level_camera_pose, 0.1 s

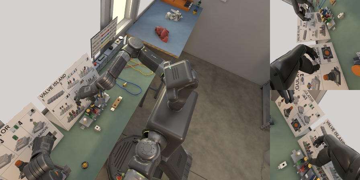R -134 848 506, -3 100 -1, -100 -3 -6, 50, tips 15 14 125, 24 79 125, 6 79 126, -10 40 66, -21 39 59. L -283 846 240, -48 88 3, -10 -1 -100, 21, tips 15 -29 124, 24 -65 125, 7 -65 125, -10 -40 66, -21 -39 60. Base. Camera 1065, 14 79 59, 99 -17 0
R467712377497600499400497494050t500500500i500500500m500500500r500500500l500500500 L429711310452588503490499400021t500500500i500500500m500500500r500500500l500500500 B500500500

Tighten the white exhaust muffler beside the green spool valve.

R470711382465594495407465495050 Lt501500500m499501500
